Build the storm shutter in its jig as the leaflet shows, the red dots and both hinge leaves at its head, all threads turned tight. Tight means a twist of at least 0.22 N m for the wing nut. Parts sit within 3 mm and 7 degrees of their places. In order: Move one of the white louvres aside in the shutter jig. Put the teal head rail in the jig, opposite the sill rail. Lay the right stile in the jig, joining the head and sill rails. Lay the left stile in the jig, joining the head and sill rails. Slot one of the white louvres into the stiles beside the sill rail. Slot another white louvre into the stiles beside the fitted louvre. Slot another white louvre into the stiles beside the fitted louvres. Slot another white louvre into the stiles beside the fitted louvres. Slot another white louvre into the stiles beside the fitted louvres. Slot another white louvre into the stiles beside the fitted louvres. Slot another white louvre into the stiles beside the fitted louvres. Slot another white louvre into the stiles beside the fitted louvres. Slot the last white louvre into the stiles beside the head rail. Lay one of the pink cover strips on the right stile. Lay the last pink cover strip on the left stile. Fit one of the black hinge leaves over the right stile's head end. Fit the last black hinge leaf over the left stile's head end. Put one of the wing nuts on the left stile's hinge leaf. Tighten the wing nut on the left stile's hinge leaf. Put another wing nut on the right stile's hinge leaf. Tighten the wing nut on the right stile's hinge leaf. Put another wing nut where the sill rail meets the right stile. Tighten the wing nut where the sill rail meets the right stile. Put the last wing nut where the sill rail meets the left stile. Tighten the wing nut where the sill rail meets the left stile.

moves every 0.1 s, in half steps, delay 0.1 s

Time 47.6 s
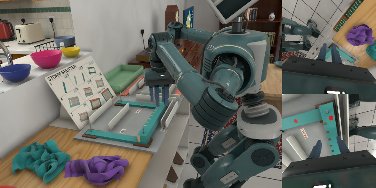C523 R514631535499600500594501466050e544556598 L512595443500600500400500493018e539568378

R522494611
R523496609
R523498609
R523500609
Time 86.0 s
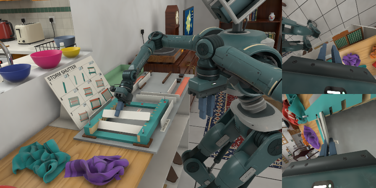C523 R463638506470570435525571565004e518568599 L545595418500600500412500452018e596568369

R501494503
R502490508
R504486512
R506486513503500499500
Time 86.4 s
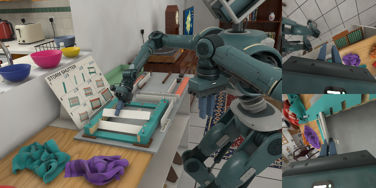C523 R463637507469570435525571565004e519568600 L545595418500600500412500453018e595568370

R505486508504498500500
R502490504504498500500
R502496501
hold
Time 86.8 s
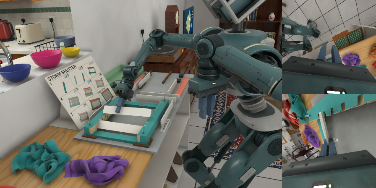C523 R464634509470571437524570567004e520565601 L545595418500600500412500453018e595568370

R500500500
hold
L499502502500502500500
R501498503 L491504507500508500500
R501494505 L478508513500520500500
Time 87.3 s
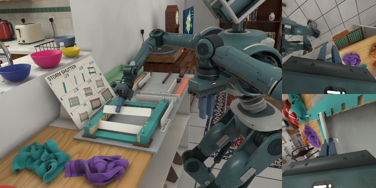C523 R464634509470571437524570568004e520565601 L545595419500600500411500454018e595568370

R504490509 L459516525500536500500
R505488510 L443522536500552500500
R504492509 L432526543500564500500
R501494505 L427528545500568500500
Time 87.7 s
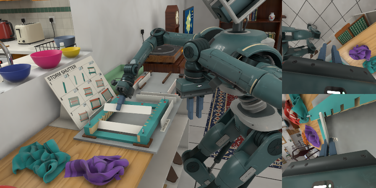C523 R465632511469571437524570567004e521564603 L535599425500600500402500482018e586565370

L423530547500570500500e412486522
L423530547502570501500
L422528549501572503500
L423530547501572503500
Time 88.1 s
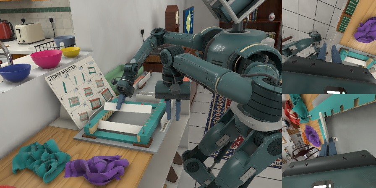C523 R465631511470571437524570568004e521564604 L519605435501600500405501533018e567563375

R502500501 L423530547499572502500
L423530547500570500500
L423528547500570500500
L422528549501572503500e433508553
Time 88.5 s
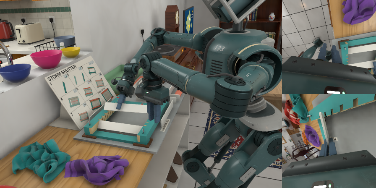C523 R465631511470571437524570568004e521564604 L503611445501600500434501575018e550564384

L423528547501570503500e439506554
L423528547501570503500e442508558
L423530547500570500500e448508560
L423528547500572500500e450512563
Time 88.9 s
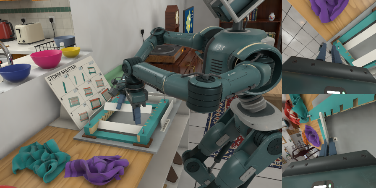C523 R465631511470571437524570568004e521564604 L487617456500600500480500598018e537566396

L427526545502566501500e454514565
L435522538501558503500
L453518528501544503500
L468510518499530502500
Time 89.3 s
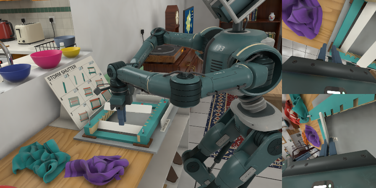C523 R465631511470571437524570568004e521564604 L473623465500600500526500597018e527569409

R500500500 L483504509499514502500
hold
L500500500502500501500
hold
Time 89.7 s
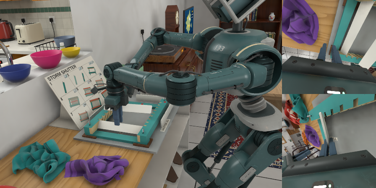C523 R465631511470571437524570567004e521564604 L470624466499600500535500594018e524569414

hold
R498504496
R493510491499502502500
R490516485500504504500
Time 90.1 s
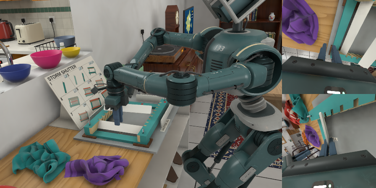C523 R465632511469571437524570567004e521564604 L470624467499600500535500594018e525569413

R489520484500504504500
R490516485498502503500
R492514490
R496506495499500502500
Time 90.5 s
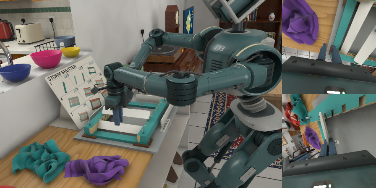C523 R463635508466570437524571566004e519565600 L470624466499600500535500594018e525569413

R499500497e497492493
hold
hold
R500504500
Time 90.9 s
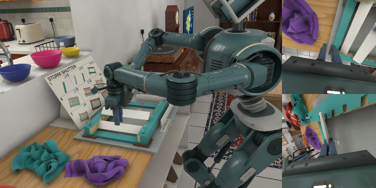C523 R462636507466570437523571566004e518564599 L470624466499600500535500594018e525569413

R500506500500502500500
R498506499
R499506497
R499508497
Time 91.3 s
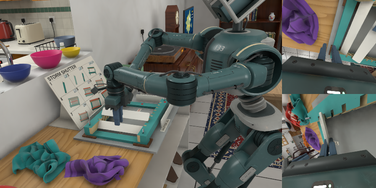C523 R462637507465570437524571566004e518564598 L470624466499600500535500594018e525569413

R498508499
R499508497
R497508493
R496512488
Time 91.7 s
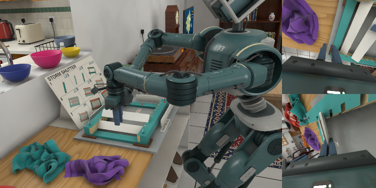C523 R462639507465570437524571566004e517565597 L470624466499600500535500594018e525569413

R495516485
R494518483
R492520481
R494520480
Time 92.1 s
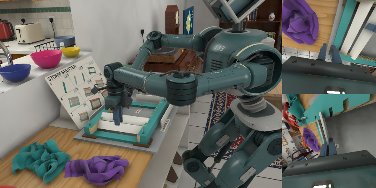C523 R461642503465570437524571566004e516567594 L470624466499600500535500594018e525569413

R494518483
R497514486
R495510492
hold
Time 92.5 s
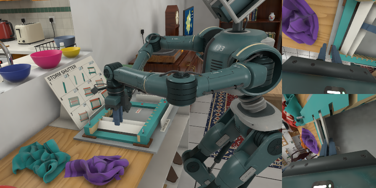C523 R460645500465570437524571566004e514569590 L470624466499600500535500594018e525569413

R498502499
hold
hold
R498500499500500500510
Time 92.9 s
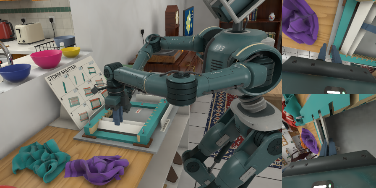C523 R460646500465570437524571566004e514570589 L470624466499600500535500594018e525569413

R498500499500500500507
hold
R500500500
R501498503 L505498496
R505492508 L515494490500498500500
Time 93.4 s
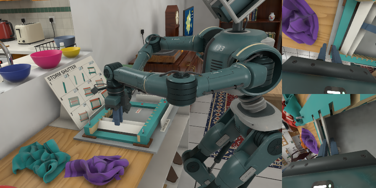C523 R459646499465570437524571566011e514570589 L470624466499600500535500594018e525569413

R509482517 L534486478500496500500
R513472524 L554478465500492500500
R514466532502502501500 L571472456500490500500
R513466536503506499500e520476537 L579470450500490500500
